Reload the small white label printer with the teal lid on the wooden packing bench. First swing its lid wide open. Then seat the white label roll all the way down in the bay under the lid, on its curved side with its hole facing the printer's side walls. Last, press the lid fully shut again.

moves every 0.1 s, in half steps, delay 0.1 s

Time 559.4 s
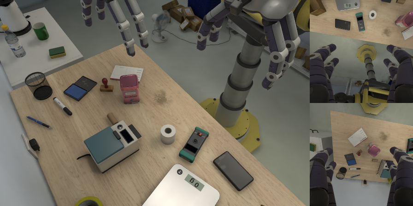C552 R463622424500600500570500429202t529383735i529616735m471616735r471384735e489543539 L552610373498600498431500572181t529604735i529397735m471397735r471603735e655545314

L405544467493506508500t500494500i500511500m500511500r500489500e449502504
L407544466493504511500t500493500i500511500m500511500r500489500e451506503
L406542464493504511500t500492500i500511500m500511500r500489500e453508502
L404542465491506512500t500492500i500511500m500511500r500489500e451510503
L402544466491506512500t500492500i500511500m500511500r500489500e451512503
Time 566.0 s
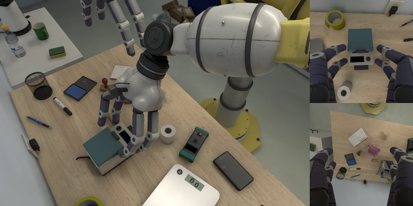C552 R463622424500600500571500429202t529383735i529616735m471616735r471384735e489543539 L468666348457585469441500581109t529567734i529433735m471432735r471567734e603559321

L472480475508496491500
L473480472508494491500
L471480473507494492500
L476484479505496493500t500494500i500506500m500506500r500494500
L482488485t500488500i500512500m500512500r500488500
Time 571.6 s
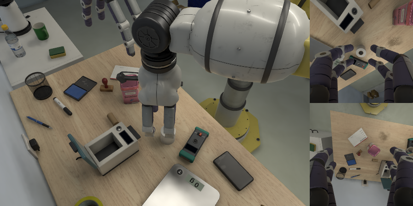C552 R463622424500600500570500429202t529383735i529616735m471616735r471384735e489543540 L502658357504600499512500599059t529544734i529460733m471459734r471540733e609565315

Lm500494501
hold
hold
L495516498i500499500r500501500
L491534496e489508501
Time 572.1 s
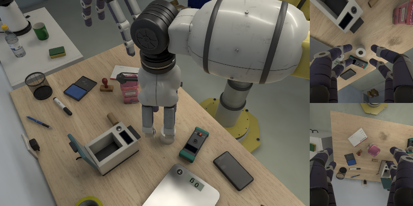C552 R463622424500600500570500429202t529383735i529616735m471616735r471384735e489543539 L503658357505600499512500599065t529546734i529455735m471454734r471545735e608565315

L490552494
L491556496
L495554498
L497550499
L499544498
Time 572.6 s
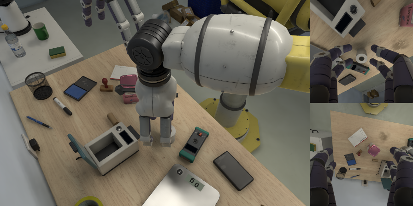C552 R463622424500600500570500429202t529383735i529616735m471616735r471384735e489543539 L500670356506600499512500599066t529546734i529454735m471454734r471546735e605569315

L502536499t500495500i500506500m500506500r500494500e500510496
L503526501t500489500i500512500m500512500r500488500
L500514500t500489500i500512500m500512500r500488500
L500504500t500497500i500505499m500505499r500495499
Lt500493497i500513495m500514495r500486495
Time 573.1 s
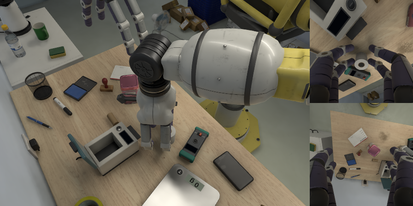C552 R463622424500600500570500429202t529383735i529616735m471616735r471384735e489543539 L500678356505600499512500599047t529536734i529464735m471463735r471537735e604572314

Lt500484494i500525491m500527490r500472490
Lt500478491i500532487m500536485r500464485
Lm500536486r500463486
Lt500497499i500505498m500531489r500469488
L500496500t500517509i500473512m500502502r500498502
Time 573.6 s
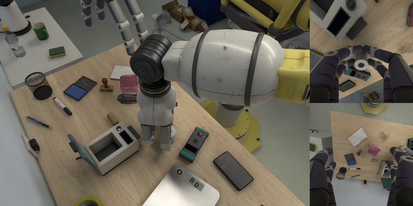C552 R463622424500600500570500429202t529383735i529616735m471616735r471384735e489543540 L500679356505600499512500599000t529516726i529494723m471465733r471535733e604572314

L500480500500500504500
L502462499501500511500m500504501r500497501
L503454498503500521500t500503501r500495500
L508460498503500530500m500506499r500494499
L508472498505500536500m500506499r500493498
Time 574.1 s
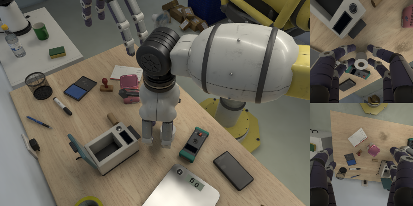C552 R463622424500600500571500429202t529383735i529616735m471616735r471384735e489543540 L500673356498600500512500599039t529532735i529468735m471464736r471537736e610571312

L507480496506500538500m500507499e599518460
L505486497507500537500m500508498r500492497e597524464
L505490497506500535500
L505496497506500535500m500509497r500492497
L504498495506500538500m500510497r500491497
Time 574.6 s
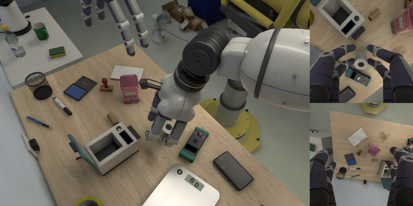C552 R463622424500600500570500429202t529383735i529616735m471616735r471384735e489543540 L500667355466594503511501599039t529532735i529468735m471464736r471536735e634575302

L504498495506502538500m500510497
L504496495507502537500m500510496r500490497
L502498496507500537500m500511496r500489497
L502500496507500537500t500503500i500497500m500509496r500491497
L503504498506500538500e581560489
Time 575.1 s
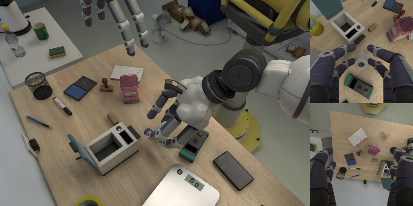C552 R463622424500600500571500429202t529383735i529616735m471616735r471384735e489543540 L499665355438578506511501599039t529532735i529468735m471465735r471536735e656588295

L504512495505502536500
L503526498504502532500
L506540499504502523500t500502500i500498500m500507498r500493497
L513536499502500512500
L520524498m500506498
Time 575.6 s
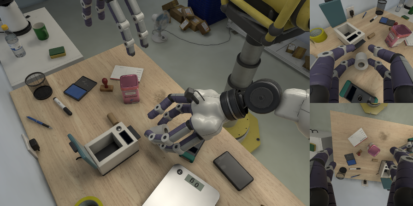C552 R463622424500600500570500429202t529383735i529616735m471616735r471384735e489543540 L499669354419558509512500599046t529536735i529464735m471464734r471536735e671603293

L521516497
L520516498t500505500i500494500m500500498r500499498
L511512499t500509500i500491500m500495499r500504499
Lm500494499r500506499
L500502500m500493500r500507500
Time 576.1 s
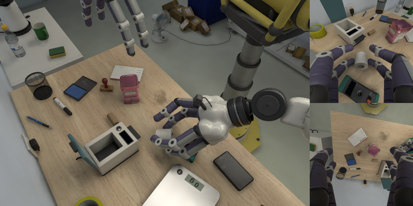C552 R463622424500600500570500429202t529383735i529616735m471616735r471384735e489543540 L503673354418556509511500599058t529542735i529458735m471462733r471537733e677607294

Lm500494502r500506502
Lr500504502
Lm500498501
Lr500501500
hold
hold
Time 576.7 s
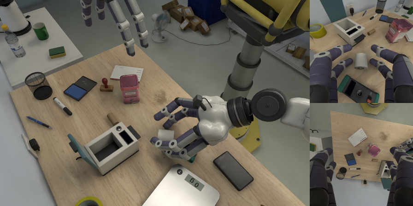C552 R463622424500600500570500429202t529383735i529616735m471616735r471384735e489543539 L503673354418556509511500599066t529546735i529454735m471454735r471546734e677607294

L495478498500500491500
L493454499498500480500e464446502
L489434501498494471500e440422504
L489432504500486468500e426414507
L492448502506468469500e418418510
L498474501510452473500t500493500i500507500m500506500r500495500
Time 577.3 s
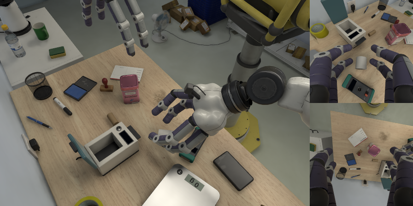C552 R463622424500600500570500429202t529383735i529616735m471616735r471384735e489543539 L502663353427568506507499600066t529546735i529454735m471454734r471546734e668595294

L500490500510442481500t500487500i500513500m500512500r500489500
L499494498509440483500t500487500i500513500m500512500r500489500
L499496498509442483500t500494500i500506500m500505500r500490500e406438526
L498496497511442482500t500497500i500503500m500504500r500496500
L499494498511442482500t500498499i500503499
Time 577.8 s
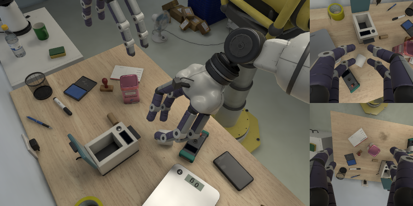C552 R463622424500600500570500429202t529383735i529616735m471616735r471384735e489543539 L503660352443581484460490591040t529533735i529467735m471466734r471535734e647580298

L498496497511440482500t500494498i500508497m500507498r500496498
L498496497509440483500t501500500i500501500m500501500r500499500e406448542
L497496495509440483500t500502501i500498501
L499494494509440483500
L499496494511442482500
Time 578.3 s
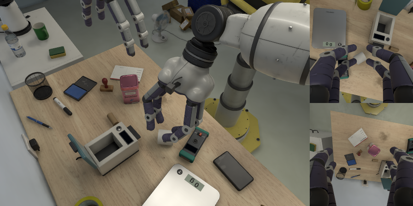C552 R463622424500600500571500429202t529383735i529616735m471616735r471384735e489543539 L504659350468590469419490558035t530531734i529470734m471469734r471532734e626568307

L498500492511442482500e428478539
L497506495509446483500
L498518497505462488500
L499530498502482495500
L501526497
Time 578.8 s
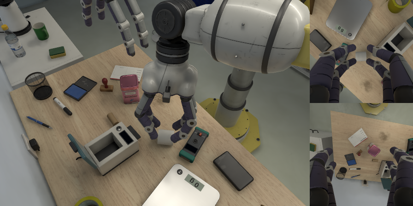C552 R462622424500600500570500429202t529383735i529616735m471616735r471384735e489543539 L505660349496595470401500514038t529532735i529468735m471468734r471532734e609565315

hold
hold
hold
L502508499500502500500
L504516500500504500500
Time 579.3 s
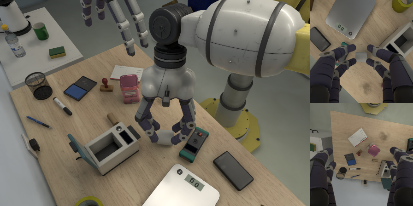C552 R462622424500600500570500429202t529383735i529616735m471616735r471384735e489543539 L505663348496595469401500512038t529532735i529468735m471468734r471532734e608566315

L505518502
L503514501
L500510500
L500506500
L500504500
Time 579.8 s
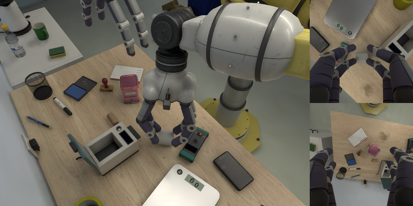C552 R463622424500600500570500429202t529383735i529616735m471616735r471384735e489543539 L506667349496595469401500514038t529532735i529468735m471468734r471532734e608567314

L500502500t500494500i500506500m500506500r500495500
L500504500t500488500i500512500m500512500r500489500
L500504500t500489500r500489500
Lt500494500i500506500m500500499r500501500
L499504498t500498499i500503498m500507497r500493497
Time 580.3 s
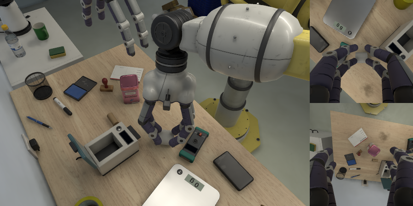C552 R463622424500600500570500429202t529383735i529616735m471616735r471384735e489543539 L505667349496595469401500514021t529523735i529476735m471472736r471529735e608568314

L499502498t500493497i500511495m500517494r500484494
Lt500487493i500520490m500527490r500474490
Lt500480490i500529486m500539483r500462484
Lt500484492i500523489m500541482r500460482
Lt500490496i500515494m500534486r500466487
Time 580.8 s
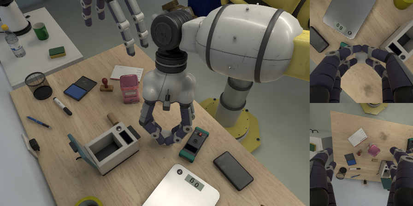C552 R463622424500600500570500429202t529383735i529616735m471616735r471384735e489543539 L505667349496595469401500514000t529511730i529492729m471472735r471529735e608568314

Lt500497498i500506497m500526490r500474490
Lt500502500i500498501m500518494r500482494
Lt500508502i500489504m500509497r500491497
Lt500508503i500488504m500507498r500493498
Lt500503501i500495501m500512496r500489496
L500492500t500489495i500516493m500527489r500473490
L499476498500502500500t500477490i500531485m500541481r500459482
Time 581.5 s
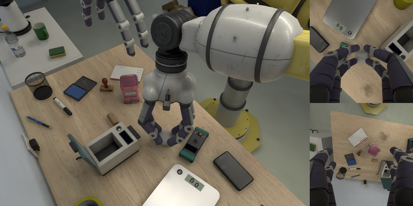C552 R463622424500600500570500429202t529383735i529616735m471616735r471384735e489543539 L505667349496595469401500514011t529519733i529483732m471472735r471529735e608568314

L495460498500506500500t500479490i500530485m500544479r500456479
L490450499500512500500t500487494i500519490m500541482r500460482e510478506
L485444497500516500500t500493496i500512494m500533486r500467486
L480440497498518501500t500499499i500503498m500525490r500475490
L470436492498522501500t500505501i500495502m500517494r500483494
